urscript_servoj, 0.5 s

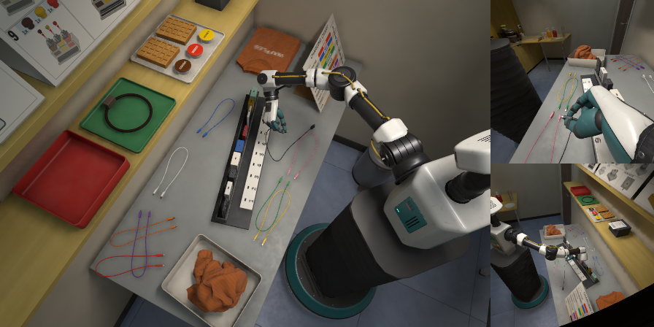R joints -17 84 58 142 -97 -64, 210 -554 198, -42 51 -75, 77 63 0, 0, tips 16 38 124, 17 55 125, 6 45 63, -10 43 56, -22 42 51. Torso joints 441. Base. Camera 637 92 1352, -17 -42 -89, -94 33 2
servoj([-0.3025, 1.4666, 1.0098, 2.4742, -1.6970, -1.1089])
rq_move(255)
set_thumb([0.016, 0.038, 0.124])
set_index([0.017, 0.055, 0.125])
set_middle([0.006, 0.045, 0.063])
set_ring([-0.010, 0.043, 0.056])
set_little([-0.022, 0.042, 0.051])
set_torso([0.441])
set_base([0.000, 0.000, 0.0000])

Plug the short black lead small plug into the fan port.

servoj([-0.3301, 1.4539, 1.0337, 2.8026, -1.6694, -0.6861])
set_thumb([0.017, 0.046, 0.122])
set_index([0.017, 0.047, 0.123])
set_ring([-0.011, 0.043, 0.055])
set_base([0.000, 0.000, 0.0004])
